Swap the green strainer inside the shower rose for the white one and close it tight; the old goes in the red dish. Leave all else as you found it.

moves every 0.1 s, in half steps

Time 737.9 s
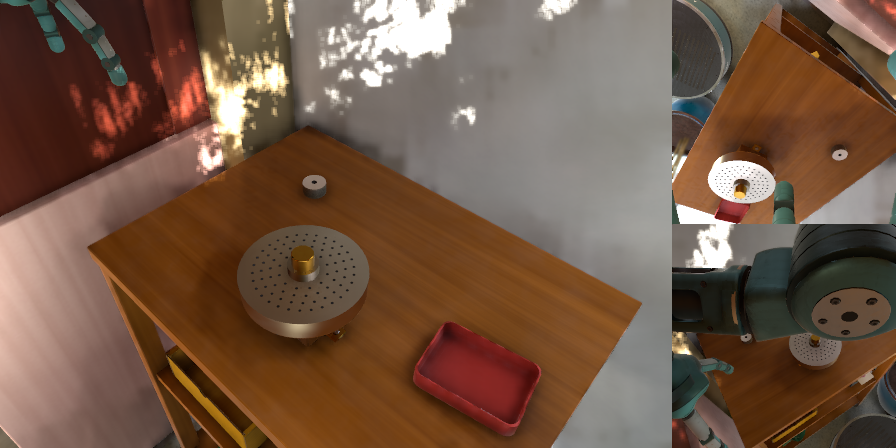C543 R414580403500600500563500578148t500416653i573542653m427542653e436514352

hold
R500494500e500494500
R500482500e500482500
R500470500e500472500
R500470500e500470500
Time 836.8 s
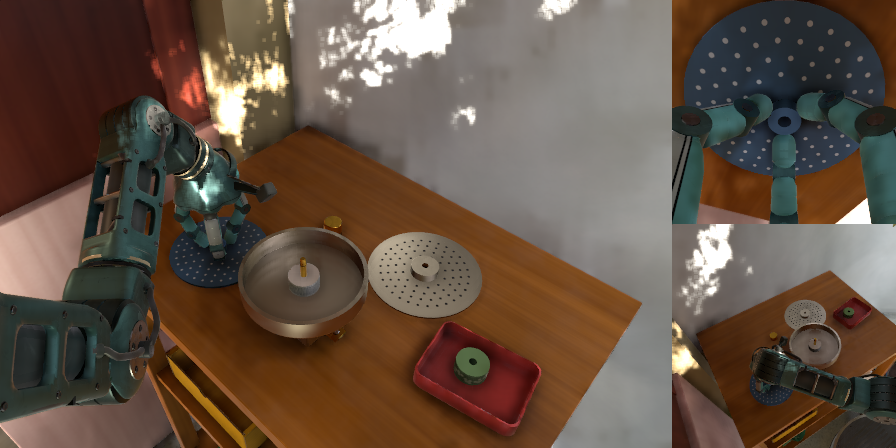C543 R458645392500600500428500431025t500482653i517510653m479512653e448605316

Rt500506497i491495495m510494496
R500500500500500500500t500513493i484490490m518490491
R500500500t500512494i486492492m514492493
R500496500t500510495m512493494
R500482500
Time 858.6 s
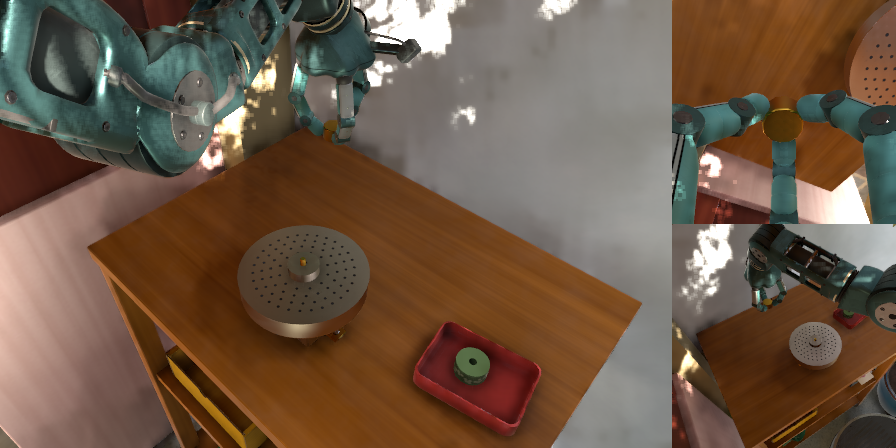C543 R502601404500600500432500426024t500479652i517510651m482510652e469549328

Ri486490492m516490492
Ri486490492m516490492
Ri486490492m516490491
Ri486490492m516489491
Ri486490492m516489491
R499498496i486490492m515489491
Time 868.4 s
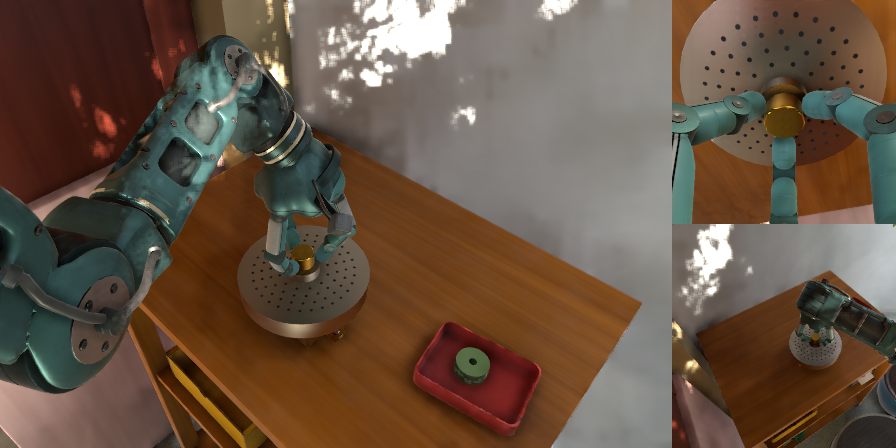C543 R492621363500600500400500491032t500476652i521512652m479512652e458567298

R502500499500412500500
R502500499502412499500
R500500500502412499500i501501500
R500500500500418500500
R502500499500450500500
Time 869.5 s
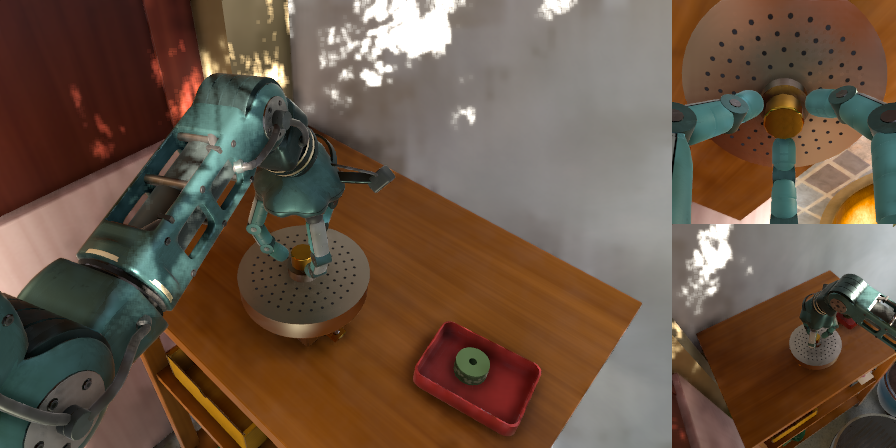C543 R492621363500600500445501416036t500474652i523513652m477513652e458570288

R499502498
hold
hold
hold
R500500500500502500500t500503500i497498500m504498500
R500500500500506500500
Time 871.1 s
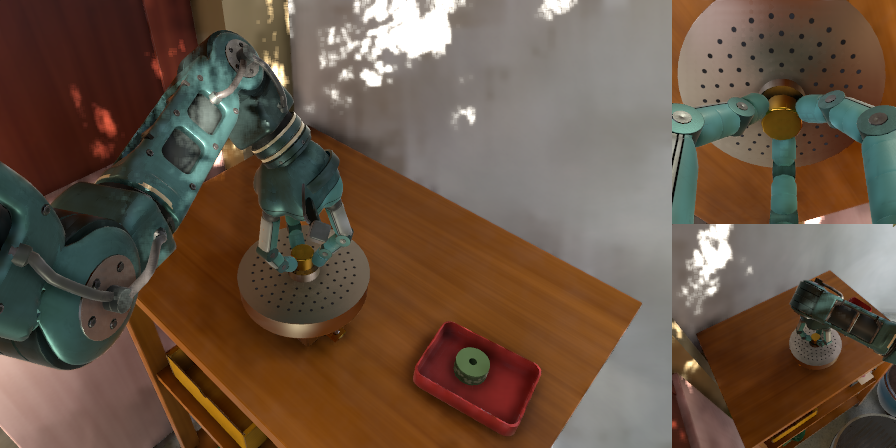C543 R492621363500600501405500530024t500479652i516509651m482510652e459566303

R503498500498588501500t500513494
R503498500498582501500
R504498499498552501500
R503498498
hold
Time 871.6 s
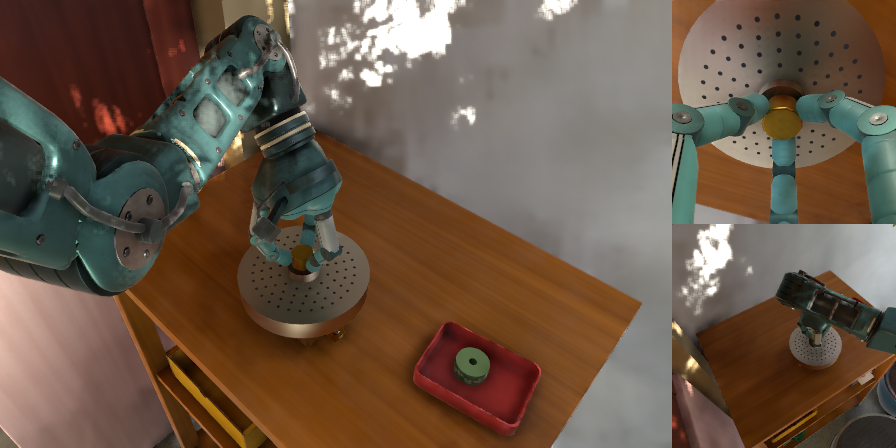C543 R492621363500600500429500571024t500479652i516509651m482510652e462560312

hold
R502500499500500500500
hold
hold
hold
R503498498501496502500t500508496i490495495m512494494
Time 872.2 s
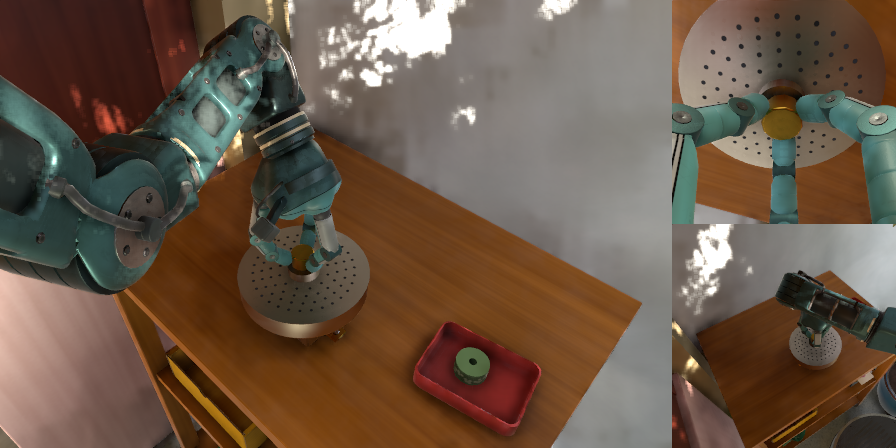C543 R492621363501600500430501571024t500479652i516509651m482510652e462560313

R503498498501492502500t500501499i498499499m502499499
R503498498501488502500t500499500i501500500m499500500
R503498498501478502500t500498500i501501500m499501500
R503500498501450502500t500498500i501501500m499501500
R502502499500424500500t500497500i501501500m498501500
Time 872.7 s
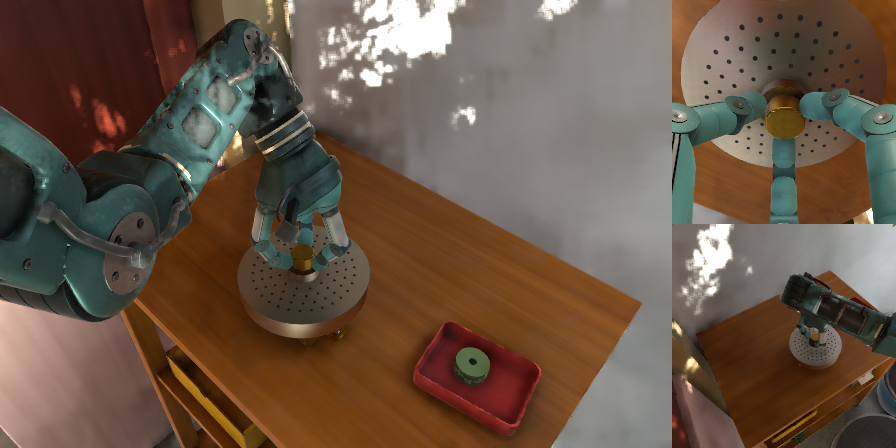C543 R493621363500600500412500548030t500476652i519511652m480512652e461562309

R500500500500412500500t500499500i501500499
R500500500500412500500
R500500500502412499500i501501500
R499500498503412500500t500499501i502501501m499501500
R499500498501412502500i502501501
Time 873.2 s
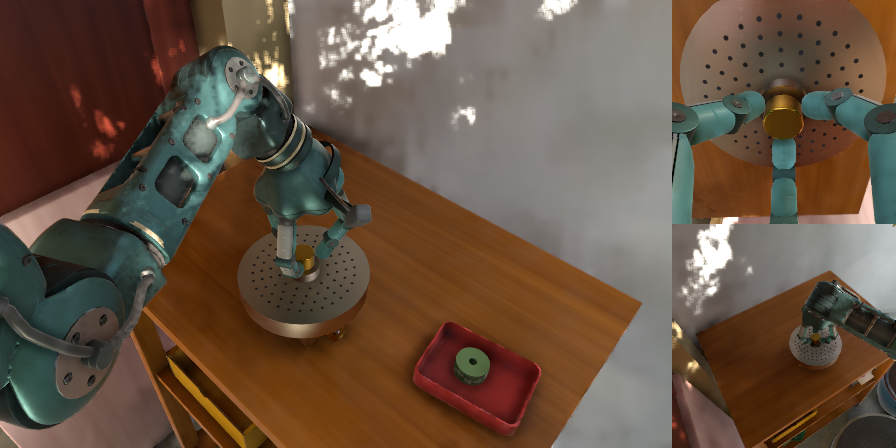C543 R492621363500600500403500474032t500475652i520512651m478513652e458568295

R500500500500412500500t500498501i502501501
R502500499500412500500t500499500i502501501
R502500499502418499500
R500500500502450499500
R500500500500482500500
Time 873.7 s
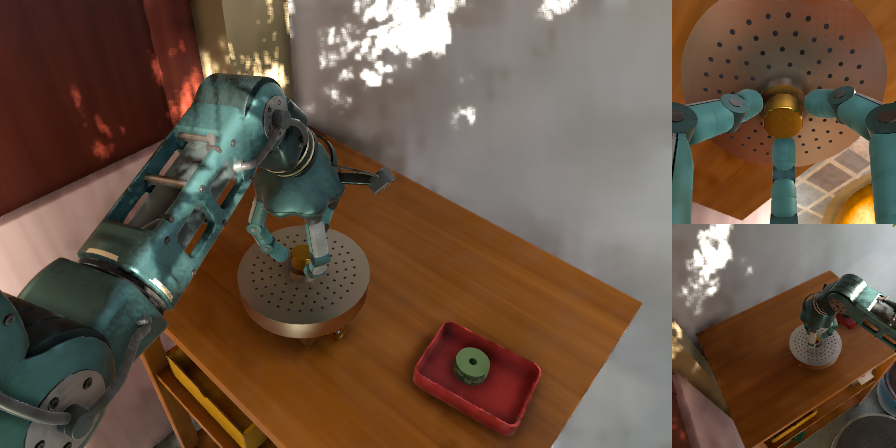C543 R492621363500600500445500417036t500474652i522513653m477513652e458570288

hold
hold
R499502498500504500500t500503500i497498500m502499500
R499502498500506500500t500505500i495497500m504498500
R500500500500512500500t500505500
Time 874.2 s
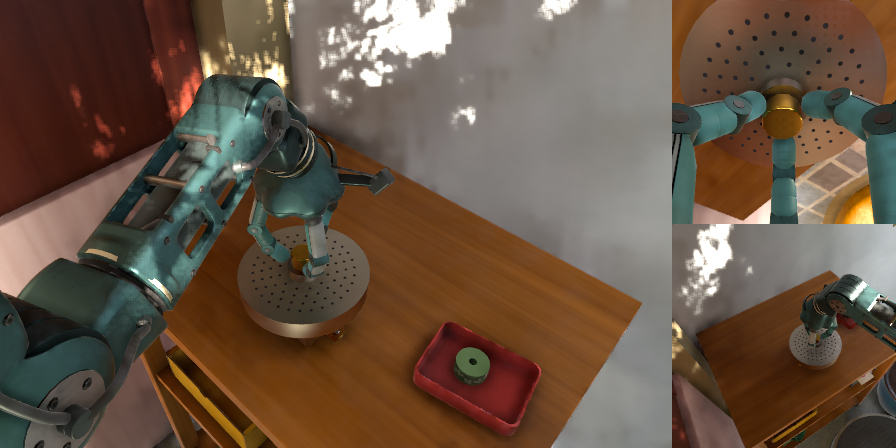C543 R492621363500600500444500417031t500476652i520512653m479512652e458570288

R500500500500522500500t500505500i496497500m504498500
R500502500500548500500t500503499i497498499m503498499
R500502500498574501500t500508496i490494494m510494495
R499500498498586501500t500513493i483490490m516491491
R500500500499588498500t500515493i482489490m518489490
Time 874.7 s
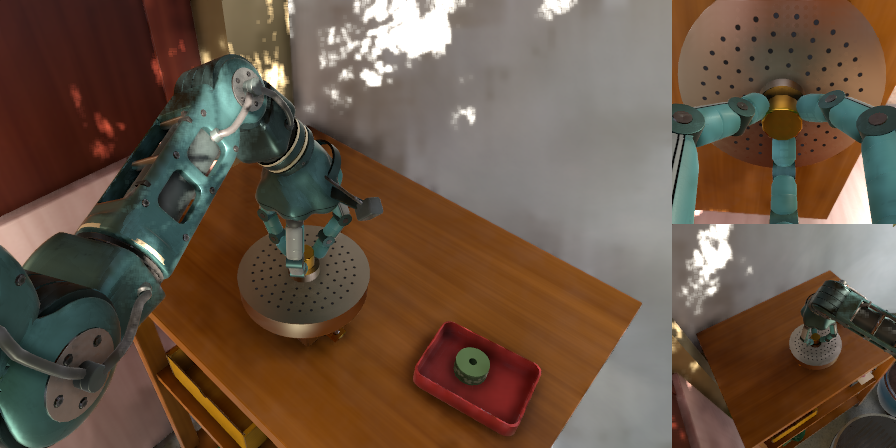C543 R492621363499600500410499456025t500479652i517510652m482511652e458569293

R500500500499588498500
R500498500500588500500
R500498500500590500500
R500500500500590500500
R501498502500588500500
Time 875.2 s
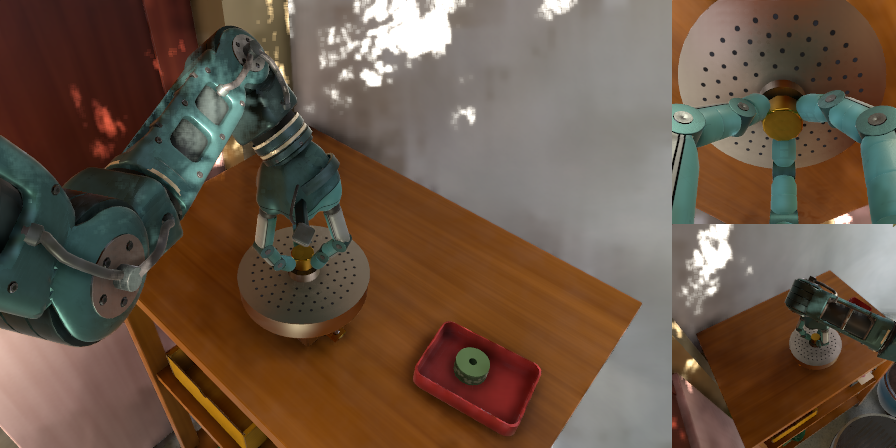C543 R492622363500600501411500546024t500480652i517510652m482511652e460564306

R503498500500582500500
R502498499500550500500
R502498499498518501500
hold
hold
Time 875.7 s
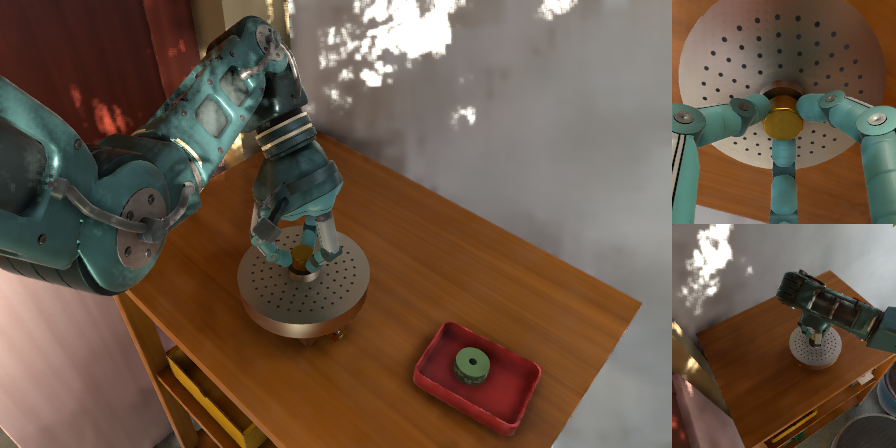C543 R492621363500600500430500571024t500480652i517510652m482511652e462560312

R502498499500496500500t500510496i487493493m514492493
R502498499502492499500t500503499i495497498m505497498
R502498499502486499500t500499500i501500500m499500500
R502500499500478500500t500499500m499501500
R502500499501452502500t500498500i501501500m499501500
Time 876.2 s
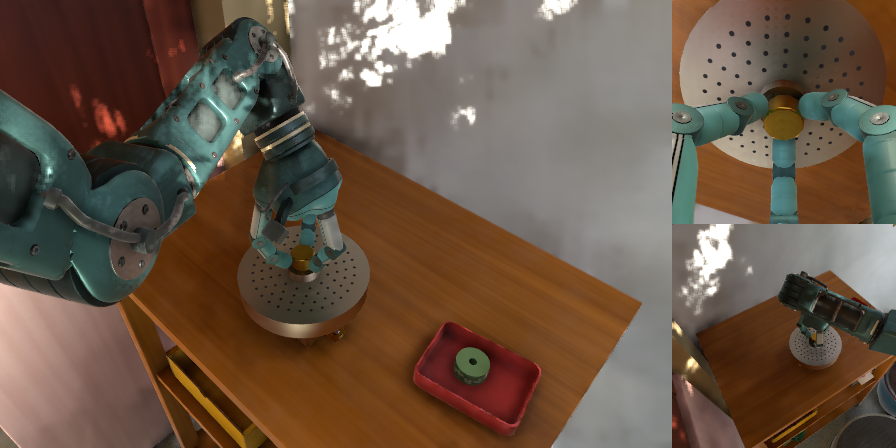C543 R492621363500600500420500561028t500478652i519511652m480512652e462561311

R502500499501424502500t500498500i502501500m498501500
R500500500500412500500t500497500m498501500
R500500500502412499500t500499499i502501499
R500500500502412499500t500499500i503501500
R499500498500412500500t500499500
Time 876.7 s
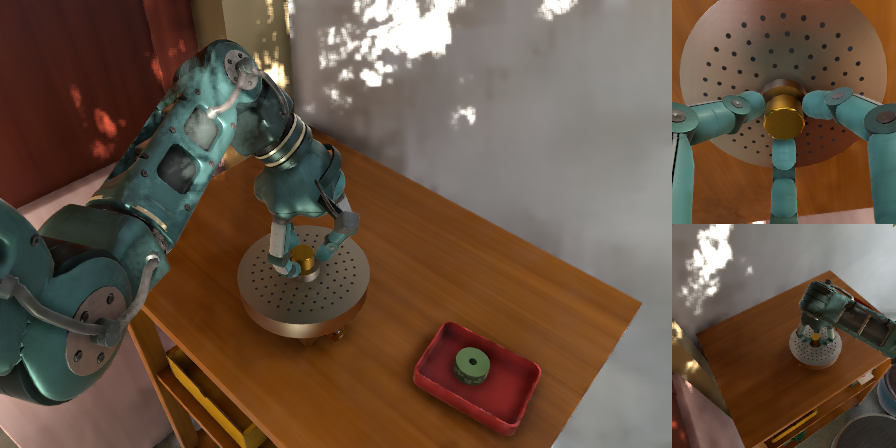C543 R492621363500600500400500491033t500476652i521512652m478513652e458567298

R499500498500410500500
R502500499502412499500t500498500m499501500
R502500499502412499500
R500500500500418500500
R500500500500450500500
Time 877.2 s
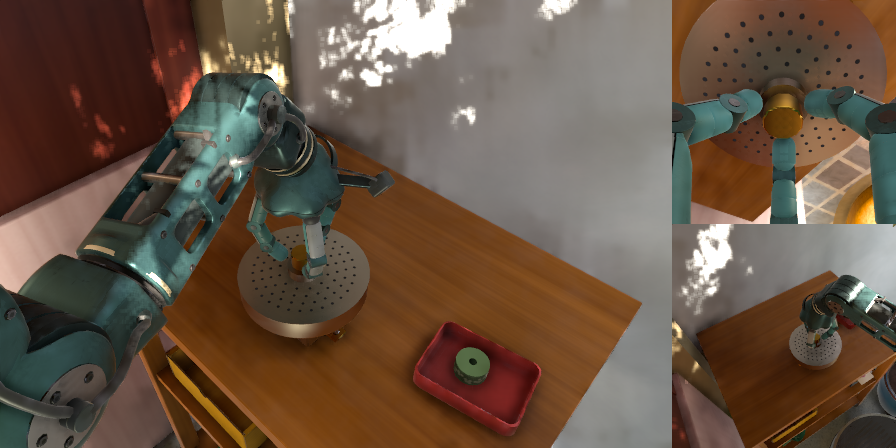C543 R492621363500600500439500421036t500473652i522513652m477513652e458570288

R502500499502482499500
hold
hold
R500500500498504501500t500502500i498499500m502499500
R500500500498508501500t500504500i496498500m504498500
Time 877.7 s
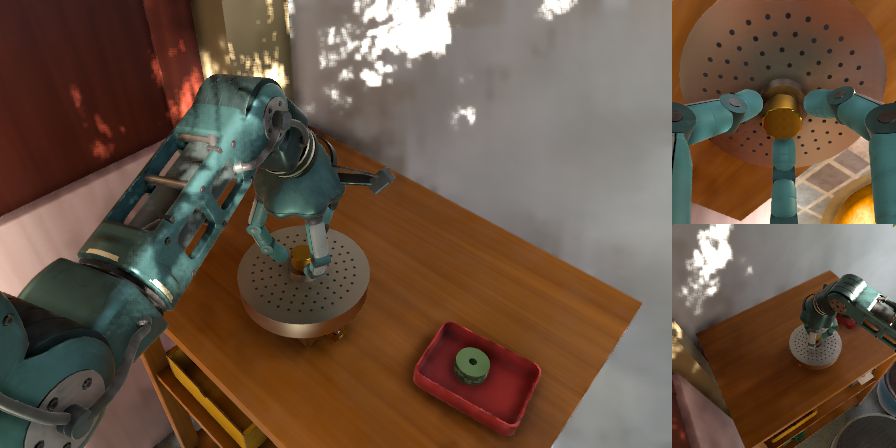C543 R492621363500600500444500417035t500474652i522512652m478513652e458570288

R500502500500512500500
R500502500500520500500t500504500i496498500m504498500
R499500498498546501500t500504500i497498500m504498500
R500500500500574500500t500499501i499500500m501500500
R500500500500586500500t500504498i494496497m507496497
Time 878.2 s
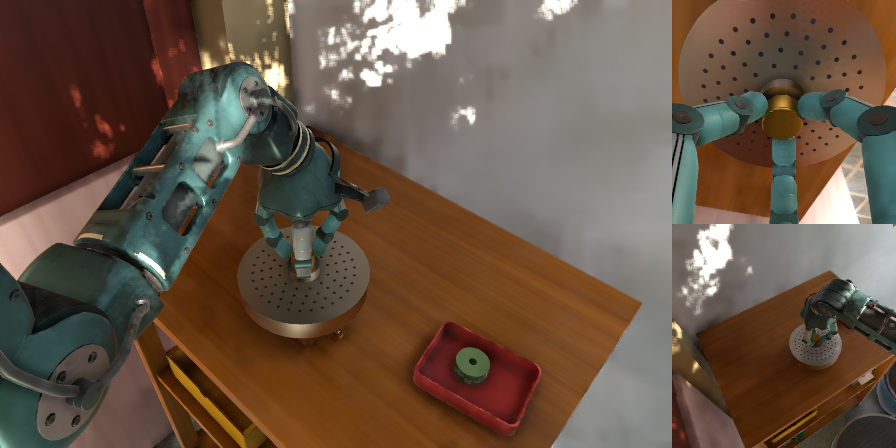C543 R492621363500600500414500449028t500477653i518510653m480511653e458570290

R500500500500590500500t500509495i488493493m513493493
R501500502500590500500t500515493i482490490m519489489
R501500502499588498500
R501498502499588498500
R503498500500588500500
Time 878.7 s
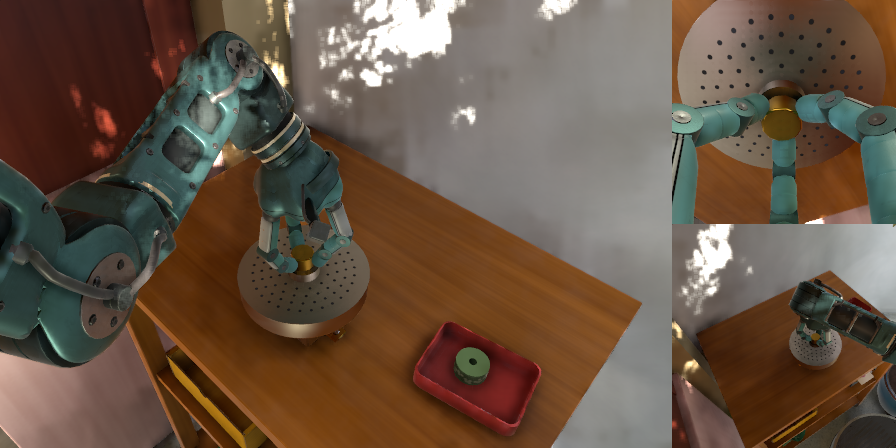C543 R492622363500600500405500530024t500479651i516509651m482511652e459565303

R503500500498588501500i484491491
R503498500498584501500m518489490
R504498499500552500500
hold
hold
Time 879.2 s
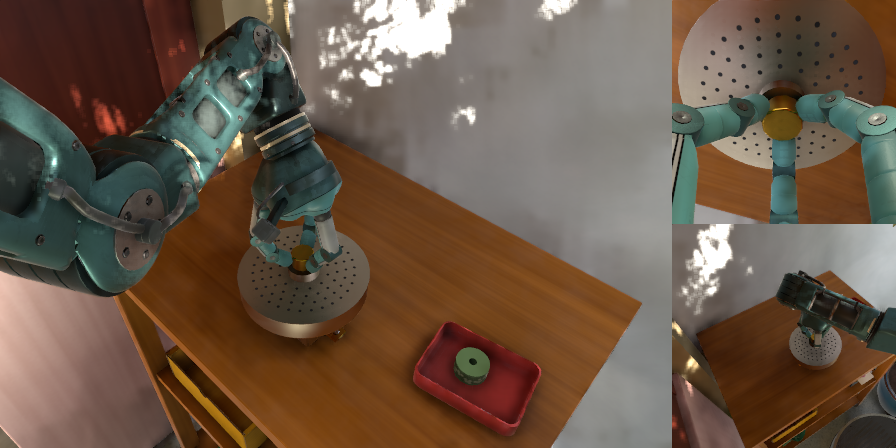C543 R492622363500600500430501571024t500479651i516509651m482511652e462561312

hold
R502500499500500500500
hold
hold
hold
R503498498501496502500t500508497i490494496m511493495
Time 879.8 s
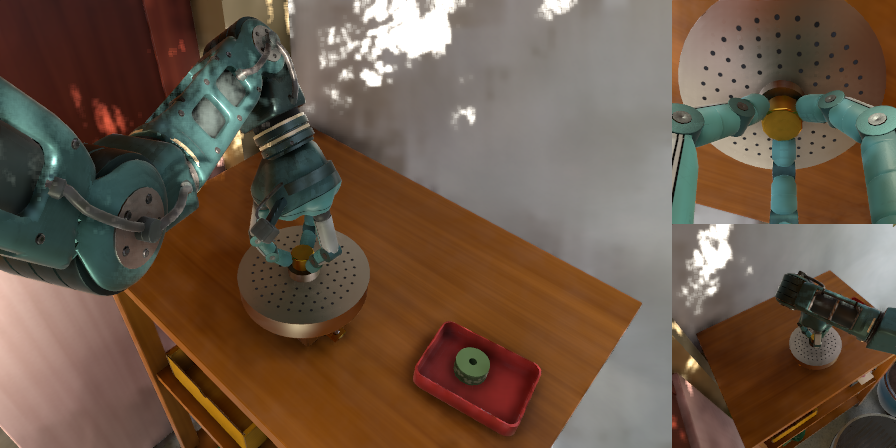C543 R492622363501600500430501571024t500479651i516509651m482511652e462560312

R504498499501492502500t500501499i498499499m502499499
R504498499501488502500t500499500i501500500m499500500
R503500498501478502500t500498500i501501500m499501500
R502500499501450502500t500498500m499501500
R500500500501424502500t500497500i501501499m498501499
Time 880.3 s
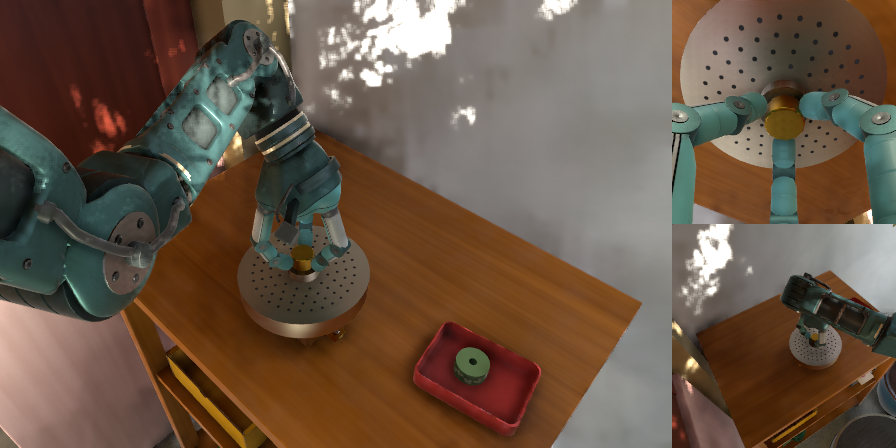C543 R492621363500600500412500548030t500477652i519511652m479512652e461562309

R500500500500412500500t500499500
R500500500500412500500
R500500500500412500500
R500500500502412499500t500499500i502501500
R500502500503412500500t500498501i503502501m499500501
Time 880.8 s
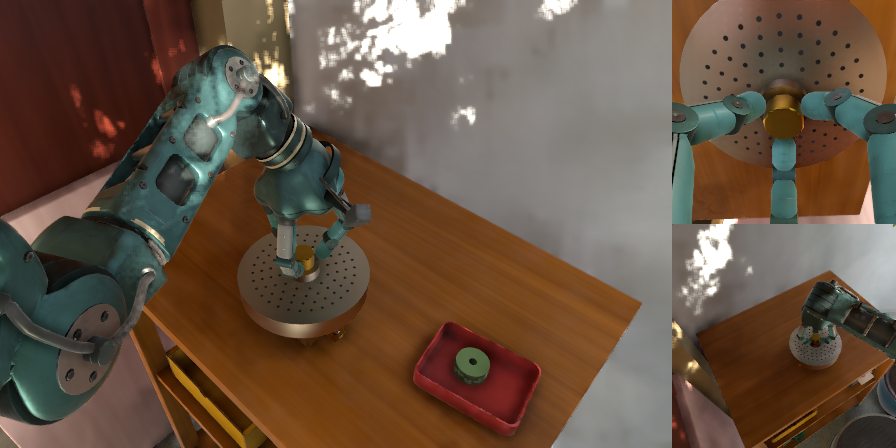C543 R492621363500600500406500466032t500476652i520512651m478513651e458568296

R500502497501412502500
R500500497500412500500
R500498500502418499500t500499500
R501500502502448499500
hold
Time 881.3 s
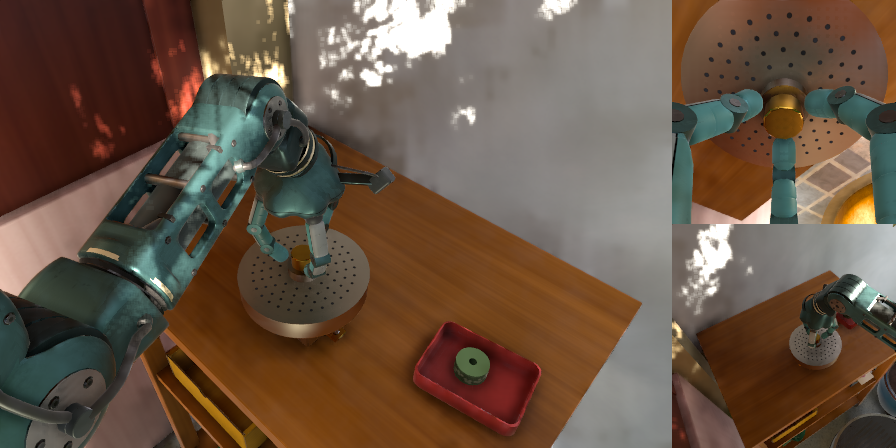C543 R492621363500600500445500416036t500474652i522513652m477513652e458570288

hold
hold
R500500497500504500500t500502500i498499500m502499500
R500500497500506500500t500505500i496498500m504498500
R500500500500512500500m504498500
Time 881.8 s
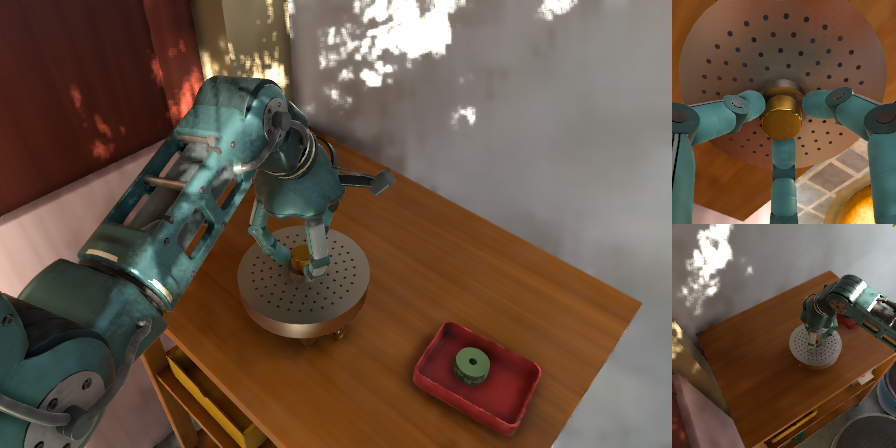C543 R493622363500600500442500418031t500476652i520512652m479512652e458570288

R500500500500522500500t500505500i496498500m504498500
R500500500498548501500t500501500i499500500m501499500
R500500500498574501500t500505498i495497498m507496497
R500500500500586500500t500507496i493496496m509495495
R500500500499588498500i492495496m510494495
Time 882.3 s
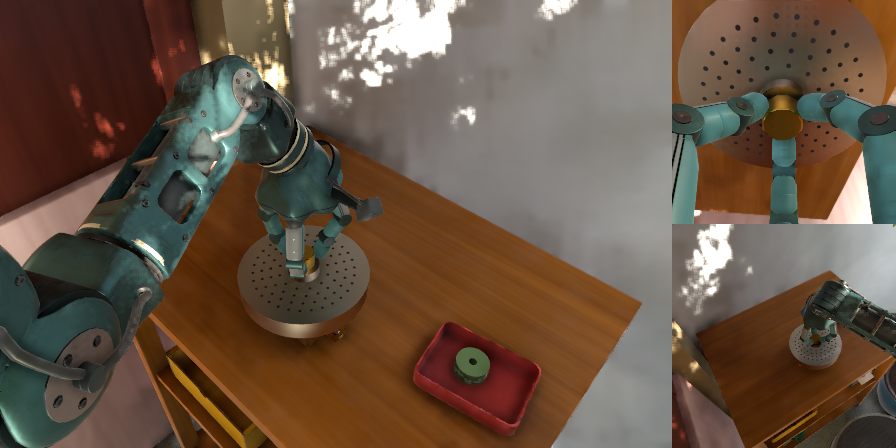C543 R492622363499600500410499457026t500478652i517510652m481511652e458569292

R500500500499588498500t500508496i491495495m511494494
R500498500500588500500t500510496i490494495m513493494
R502498499500588500500t500511496i488493494m514492493
R503498500500590500500t500512495i486492493m516491492
R502498499498590501500t500513494i484491491m518489490
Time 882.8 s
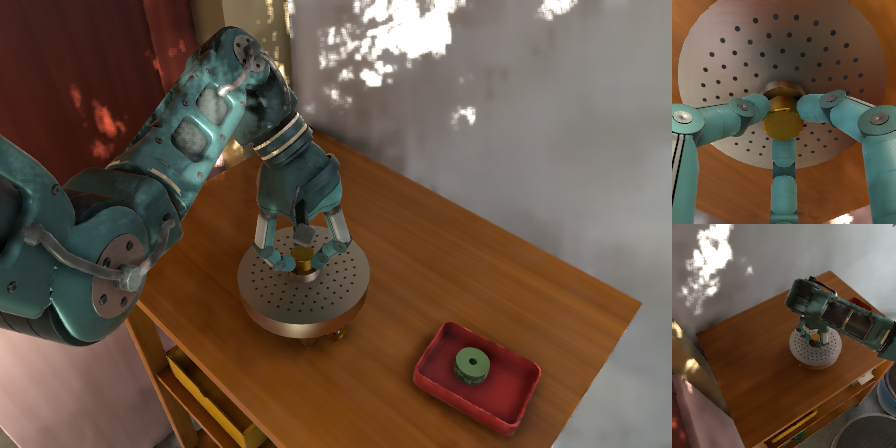C543 R492622363500600500411500546024t500480652i517510651m482511652e460564306

R502498499498582501500
R503498500500550500500
R502498499500518500500
hold
hold
R502500499500500500500
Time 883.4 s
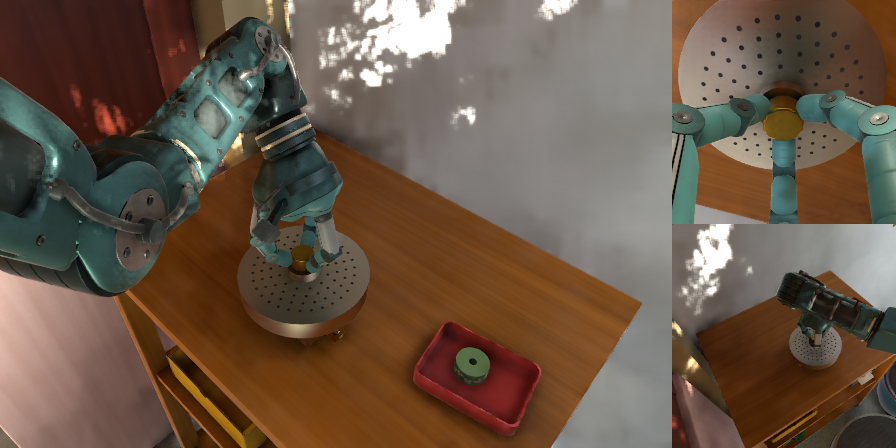C543 R492622363500600500430500571024t500480651i517510651m482511652e462560312

hold
hold
hold
R502498499501496502500t500511495i487493493m516491492
R502498499501492502500t500505498i494497497m507496497
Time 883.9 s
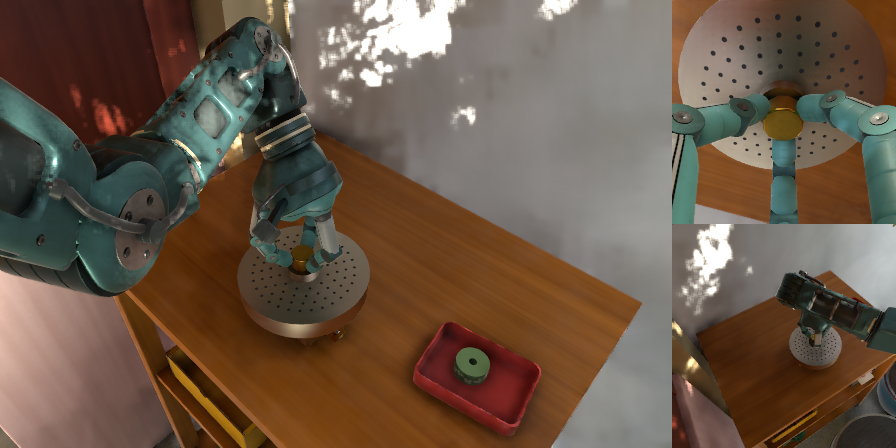C543 R492622363500600500429500571024t500480651i517510651m482511652e462560312

R503498498501486502500t500499500i501500500m499500500
R502498499500476500500
R502500499500450500500t500498500i501501500m499501500
R502500499501424502500t500498500i501501500m499501500
R500500500501412502500t500498500
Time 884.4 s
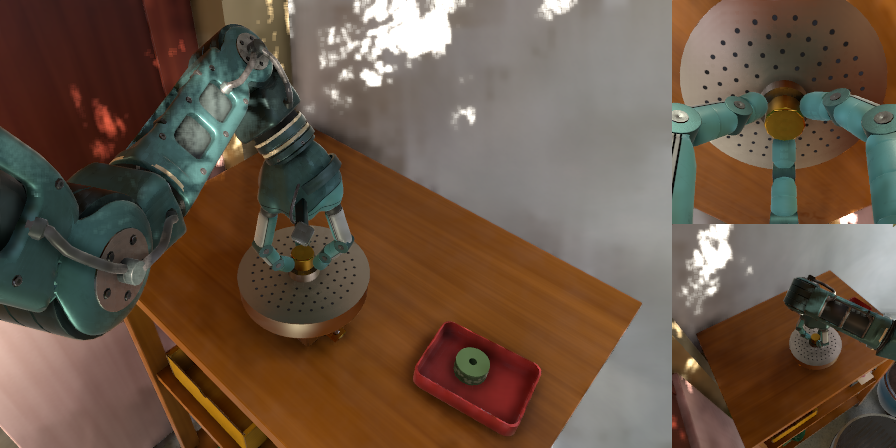C543 R493621363499600500406499533030t500477652i519511652m479512652e460564307

R500500500500410500500
R500500500500412500500
R500500500502412499500i501501500m499500500
R499500498503412500500t500499500
R499500498501412502500i502501501m499501500
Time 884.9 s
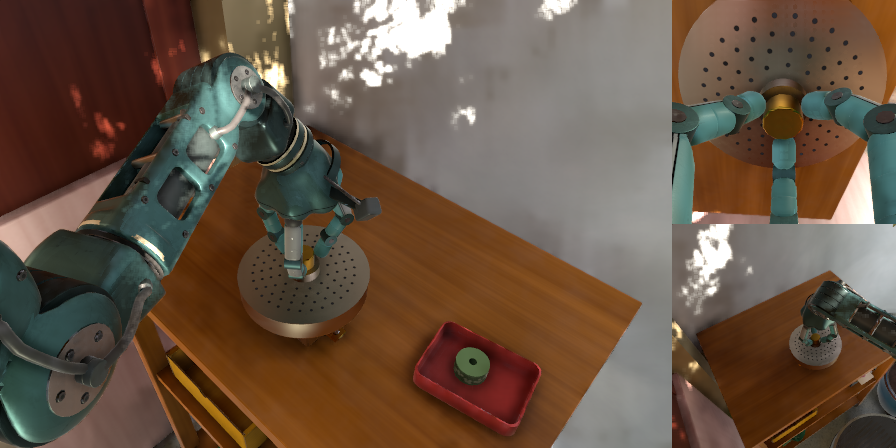C543 R492621363499600500409499459032t500476652i520512652m478512652e458569293

R502500499500412500500t500498501i502501501
R502500499502416499500
R502500499502448499500i502501500
R500500500
Rm499500500
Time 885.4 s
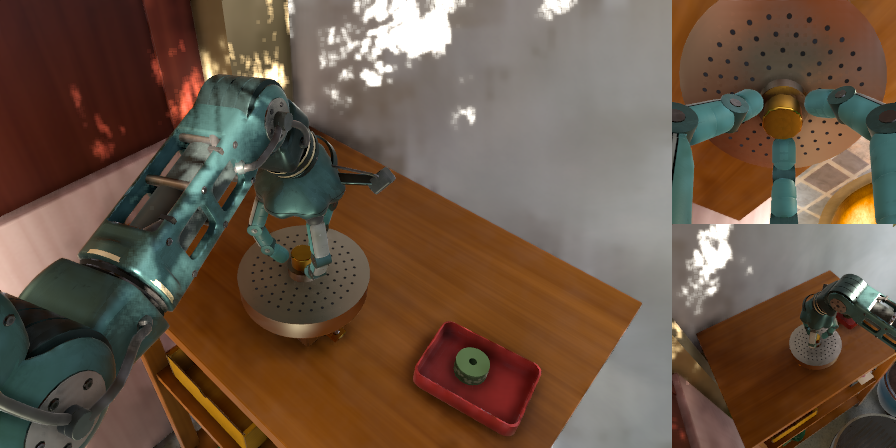C543 R492621363500600500445500416036t500474653i523513652m478513652e458570288

hold
Rt500503500i498499500m502499500
R502500499500502500500t500505500i496498500m504498500
R502500499500506500500t500505500
R500500500500512500500t500505500i496498500m504498500
R500502500500522500500t500500499i496498500m501500500
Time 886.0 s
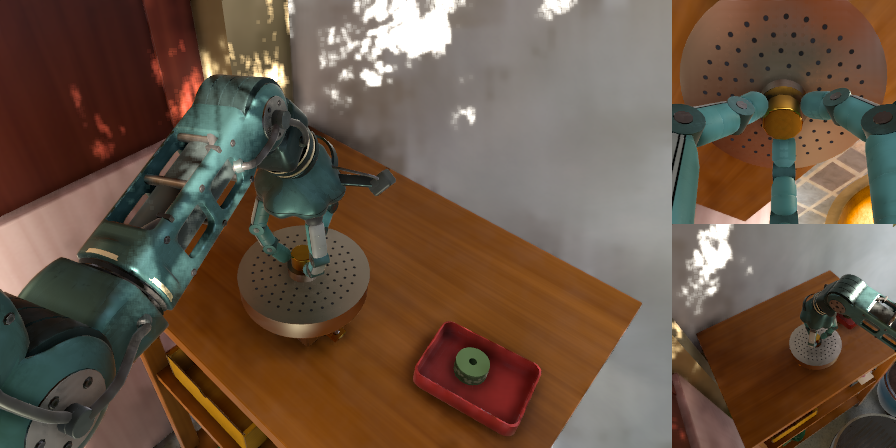C543 R492621363500600500441500419028t500478653i519511652m480512653e458570288

R500502500498548501500t500505498i496497498m505497498
R499502498498574501500t500508496i492496496m510494495
R500500500500586500500t500511495i490494494m513492493
R500500500499588498500t500512495i489493494m514492493
R500500500499588498500t500513494i487493493m516491491
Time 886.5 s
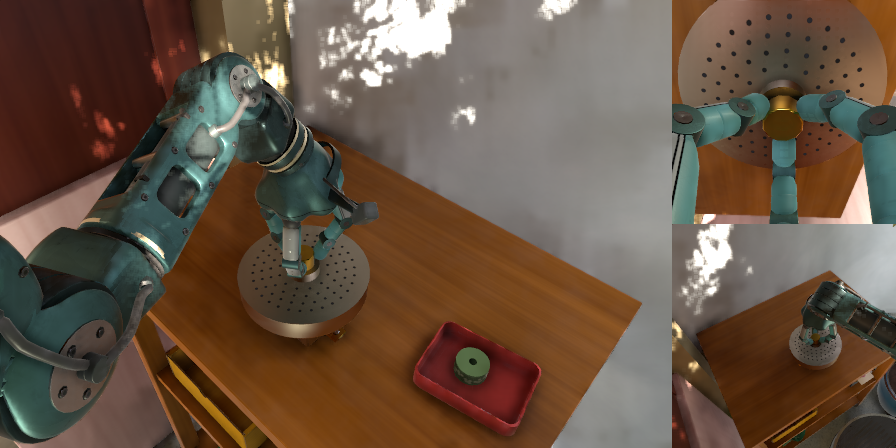C543 R492622363500600500404500472025t500479652i517510651m481511652e458568295

R500500500500590500500t500514494i486492492m518490491
R500500500500590500500t500515494i485491492m518489490
R500498500498588501500m518489490
R501498502498588501500m518489490
R503498500500582500500
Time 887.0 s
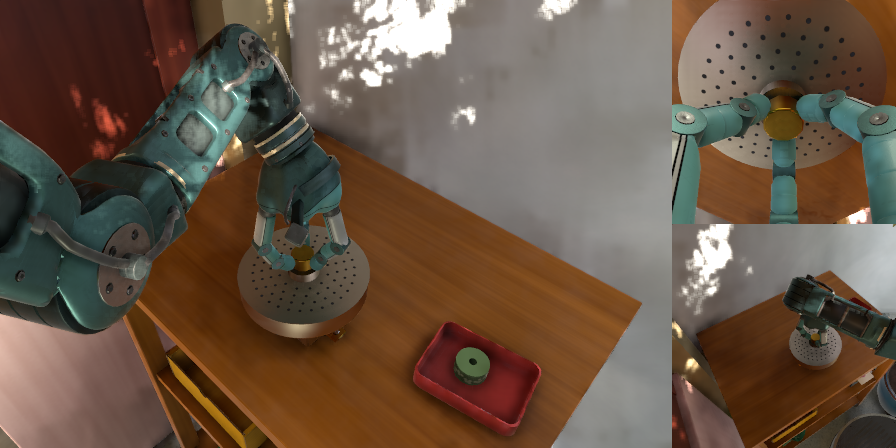C543 R492622363499600500411499546024t500480652i517510651m482511652e461563309

R502498499500552500500
hold
hold
hold
R502500499500496500500t500507497i492495496m510494496
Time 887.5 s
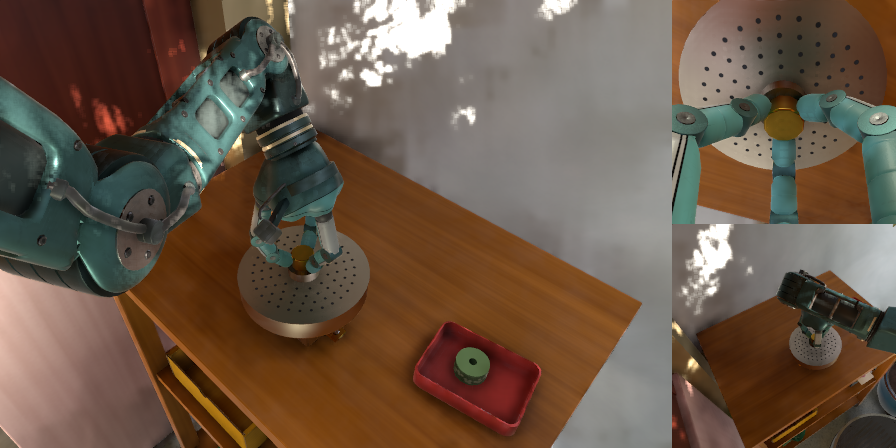C543 R492622363500600500430500571024t500480652i517510651m482511652e462560312

R502500499500492500500t500499500i499500500m501500500
R502498499500488500500i501500500m499500500
R502500499500478500500t500498500i501501500m499501500
R501500502501450502500t500498500i502501500m499501500
R500500500501424502500t500497500m498501500
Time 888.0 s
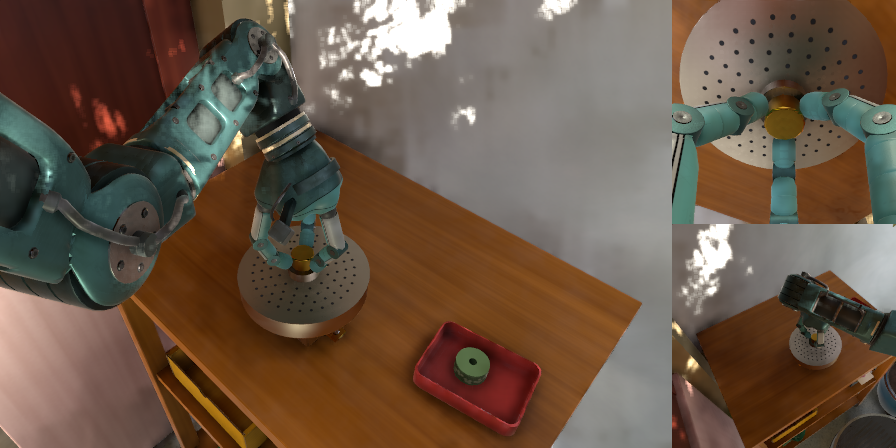C543 R492622363499600500416500555029t500478652i519511652m480512652e461562309

R499500498502412499500i502501500
R499500498502412499500t500498500
R500500500500412500500t500498500i502501500
R500500500500412500500
R502500499501412502500i502501500
